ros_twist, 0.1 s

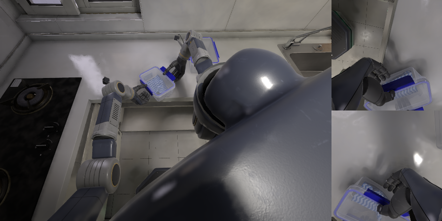R 473 -476 840, 20 90 -39, -7 -39 -92, 41, tips 14 14 125, 21 70 125, 4 70 125, -13 71 121, -27 73 109. L 486 -313 849, 11 -95 -31, 3 -30 95, 32, tips 15 -23 124, 21 -70 125, 4 -71 125, -13 -71 121, -27 -73 110. Camera 76 -48 1453, 34 -36 -87, -72 -69 0

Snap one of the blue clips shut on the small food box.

right_twist: {linear: {x: 0.004, y: 0.006, z: 0.015}, angular: {x: 0.00, y: 0.00, z: 0.00}}
right_gripper: {position: 0.025}
right_thumb: {thumb_x: -0.001, thumb_y: 0.002, thumb_z: -0.010}
right_index: {index_x: 0.000, index_y: 0.000, index_z: 0.000}
right_middle: {middle_x: 0.000, middle_y: 0.000, middle_z: 0.000}
right_ring: {ring_x: 0.000, ring_y: 0.000, ring_z: 0.000}
right_little: {little_x: 0.000, little_y: 0.000, little_z: 0.000}
left_twist: {linear: {x: 0.011, y: -0.002, z: 0.012}, angular: {x: -0.01, y: -0.01, z: -0.26}}
left_gripper: {position: 0.031}
left_thumb: {thumb_x: 0.000, thumb_y: 0.000, thumb_z: 0.000}
left_index: {index_x: 0.000, index_y: 0.000, index_z: 0.000}
left_middle: {middle_x: 0.000, middle_y: 0.000, middle_z: 0.000}
left_ring: {ring_x: 0.000, ring_y: 0.000, ring_z: 0.000}
left_little: {little_x: 0.000, little_y: 0.000, little_z: 0.000}
